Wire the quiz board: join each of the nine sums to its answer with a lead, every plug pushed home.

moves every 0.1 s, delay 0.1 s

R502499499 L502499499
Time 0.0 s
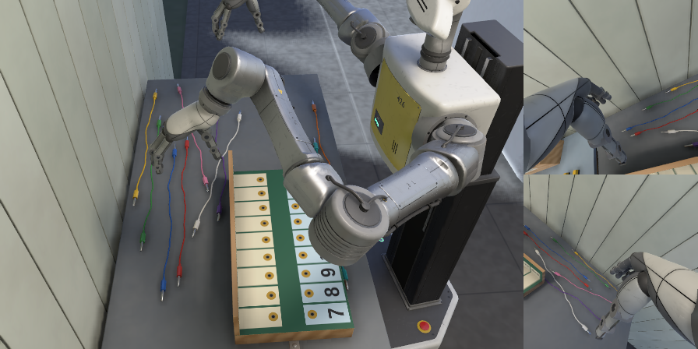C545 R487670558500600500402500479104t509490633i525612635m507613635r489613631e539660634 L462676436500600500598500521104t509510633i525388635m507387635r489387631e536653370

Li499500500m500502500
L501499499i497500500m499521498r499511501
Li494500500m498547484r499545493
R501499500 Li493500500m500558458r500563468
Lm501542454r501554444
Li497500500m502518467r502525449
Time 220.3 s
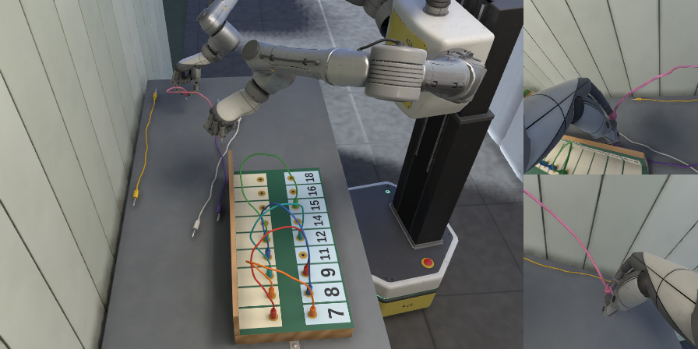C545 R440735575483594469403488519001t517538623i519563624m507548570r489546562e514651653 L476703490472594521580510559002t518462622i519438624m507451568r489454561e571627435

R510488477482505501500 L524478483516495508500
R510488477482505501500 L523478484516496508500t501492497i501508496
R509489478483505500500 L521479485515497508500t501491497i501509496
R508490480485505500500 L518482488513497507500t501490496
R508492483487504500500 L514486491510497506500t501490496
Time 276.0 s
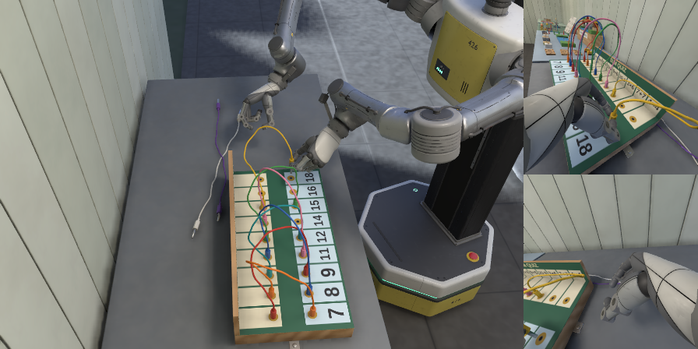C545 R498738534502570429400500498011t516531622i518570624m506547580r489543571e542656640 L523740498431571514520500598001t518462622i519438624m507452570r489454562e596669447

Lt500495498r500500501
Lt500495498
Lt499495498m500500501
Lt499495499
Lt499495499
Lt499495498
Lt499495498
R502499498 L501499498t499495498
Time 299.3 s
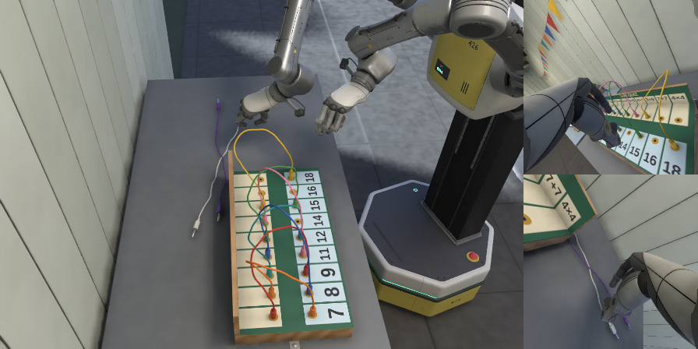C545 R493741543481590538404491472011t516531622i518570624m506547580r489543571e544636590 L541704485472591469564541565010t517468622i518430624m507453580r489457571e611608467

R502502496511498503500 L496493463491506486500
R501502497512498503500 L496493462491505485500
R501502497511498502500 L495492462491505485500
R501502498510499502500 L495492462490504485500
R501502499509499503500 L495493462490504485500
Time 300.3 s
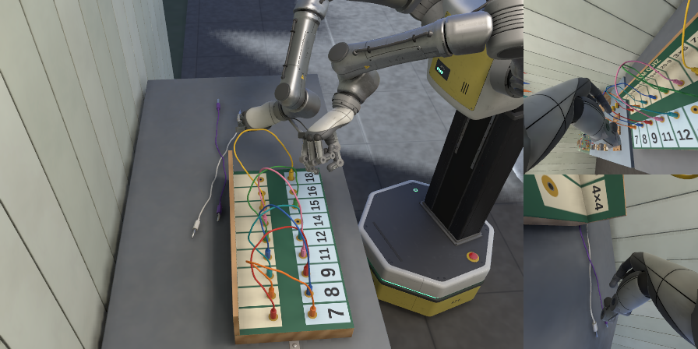C545 R492743541473572564406495466011t516531622i518570624m506547580r489543571e546643576 L536697442514579440591514540010t517468622i518430624m507453580r489457571e618611452

R501499501 L498495478494503491500
L499497483496502494500
L499497490497501496500
L500498497
hold
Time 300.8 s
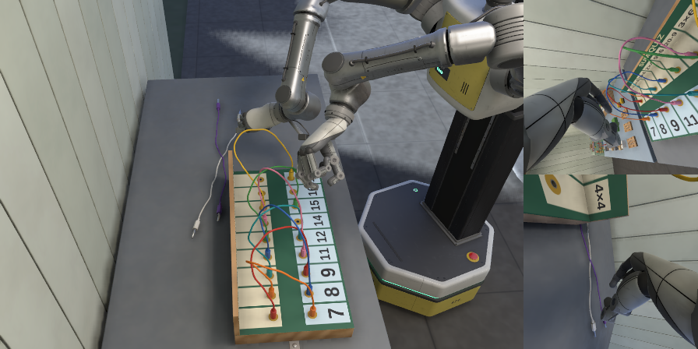C545 R492743541472571565406495466011t516531622i518570624m506547580r489543571e547643575 L535695432522571433593504536010t517468622i518430624m507453580r489457571e618613450

hold
L501498501
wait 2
R501499502 L500499502
hold
L501499502
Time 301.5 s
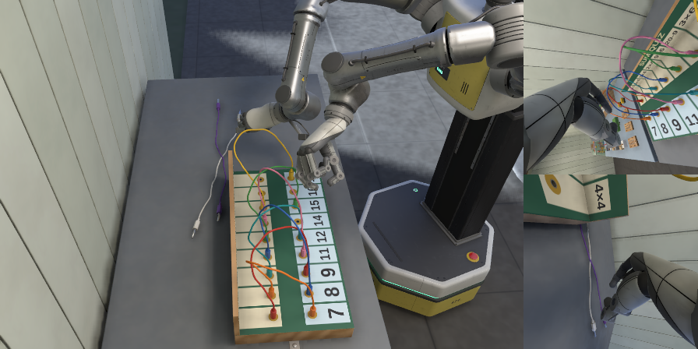C545 R492743541472571565406495466011t516531622i518570624m506547580r489543571e546643575 L535695432522571433593505536010t517468622i518430624m507453580r489457571e618613450

hold
hold
hold
B504499493
B514497479
B524495464
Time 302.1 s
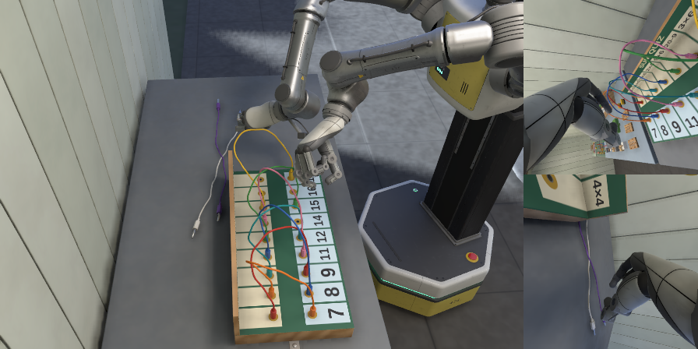C545 R490742546474571566405494468011t516531622i518570624m506547580r489543571e544643578 L530694435520571433594505533010t517468622i518430624m507453580r489457571e612613451

L495501503 B533493451
B538492442
R500499502 B541491439
B539492442
B533493449
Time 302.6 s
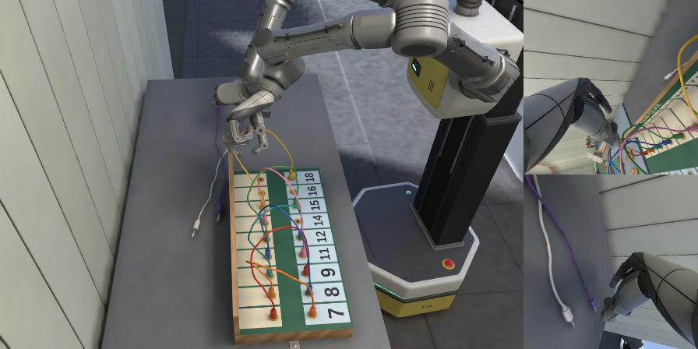C545 R468743583488571569401495489011t516531622i518570624m506547580r489543571e530643603 L484695467506571430599504513010t517468622i518430624m507453580r489457571e570613465

B525494461
B515497476
hold
hold
hold
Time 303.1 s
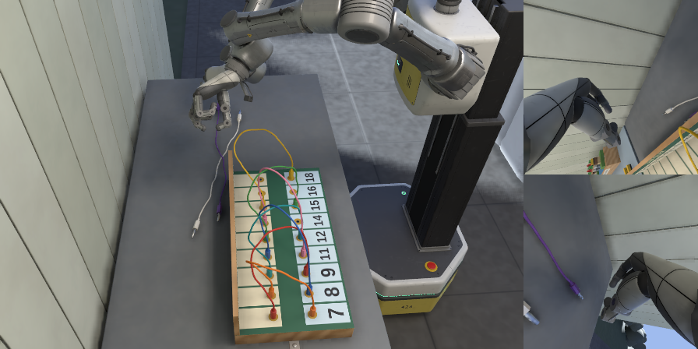C545 R464743598494571570400495496011t516531622i518570624m506547580r489543571e526643613 L470695481500571429600505505010t517468622i518430624m507453580r489457571e555613472

hold
hold
hold
hold
hold
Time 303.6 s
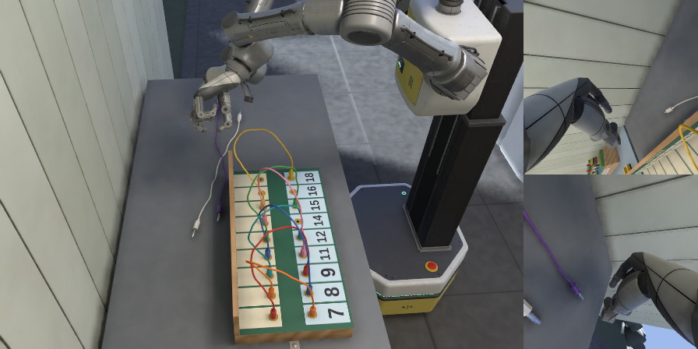C545 R464743598494571570400495496011t516531622i518570624m506547580r489543571e526643613 L470695481500571429600505505010t517468622i518430624m507453580r489457571e555613472

hold
hold
R500507501
R500515501500499500500
R500522501
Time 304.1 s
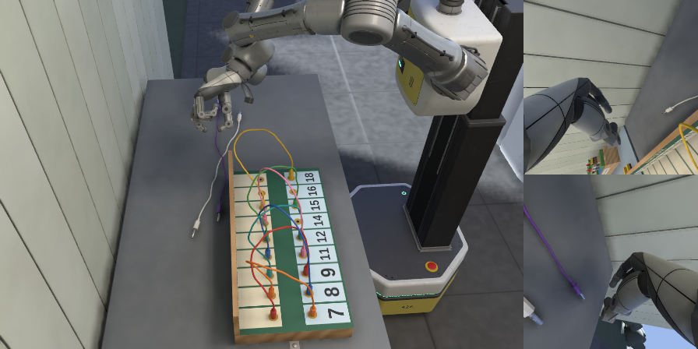C545 R464746597494571570400495496011t516531622i518570624m506547580r489543571e525646612 L470695480500571429600505505010t517468622i518430624m507453580r489457571e555613472

R500526501500499500500
R500529501500498500500
R500529501
R501524501
R501518501
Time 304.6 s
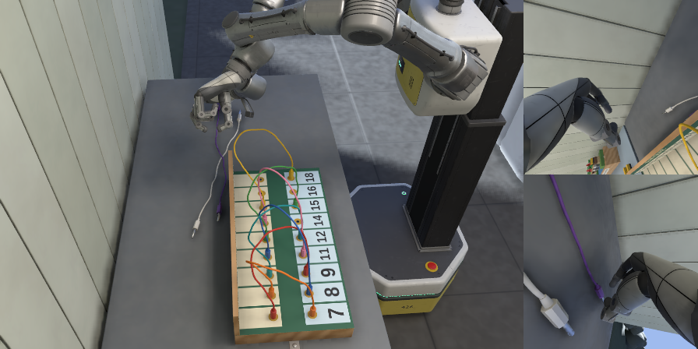C545 R463761598493571570400496494011t516531622i518570624m506547580r489543571e523657610 L470695480500571429600505505010t517468622i518430624m507453580r489457571e555613472

R501511500
R501505501
R501501501
hold
hold
